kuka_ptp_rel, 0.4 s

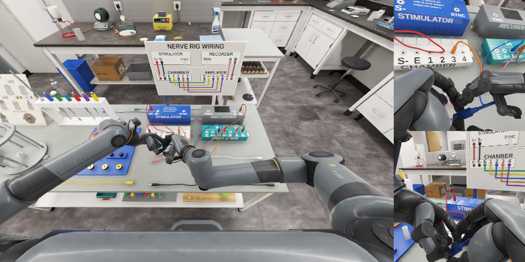R joints 43 38 -86 119 -17 -53 128, 431 135 153, 10 67 -74, 98 4 17, 27, tips 16 25 123, 25 68 124, 6 69 125, -13 40 67. L joints 6 66 -27 127 78 -57 65, 431 147 130, -41 -69 -59, -84 3 55, 0, tips 16 -34 107, 25 -55 109, 6 -45 63, -14 -43 56. Torso joints 716. Base. Head 0 52. Camera 125 0 663, 62 0 -79, 0 -100 0

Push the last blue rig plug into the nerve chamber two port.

R: GRIP(14.2)
R: SET_thumb({thumb_x 0.6, thumb_y 5.9, thumb_z 0.0})
R: SET_index({index_x -0.8, index_y -7.8, index_z 0.0})
R: SET_middle({middle_x 0.0, middle_y -9.0, middle_z 0.1})
